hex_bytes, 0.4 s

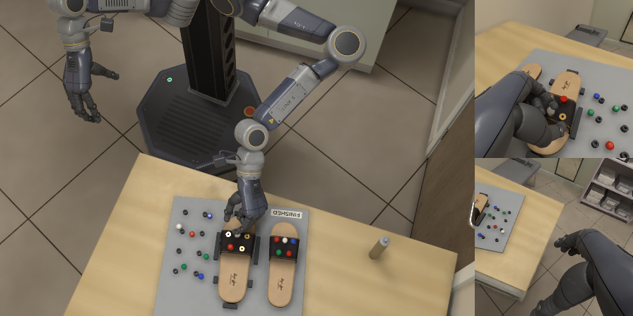R -336 1095 666, 34 94 -4, -33 8 -94, 96, tips 15 -12 123, 21 106 124, 4 106 125, -13 107 122, -28 104 102. L -40 1287 411, -49 81 -32, -54 1 84, 11, tips 15 -29 124, 15 -66 126, 6 -43 73, -10 -40 66, -22 -39 59. Camera 1382, -2 91 42, 100 2 0

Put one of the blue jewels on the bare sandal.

8008008008008008000008008008008008008008008008008008008008008008007E39818B96426F1ABAE3F800800800800800800800800800800800800800800800
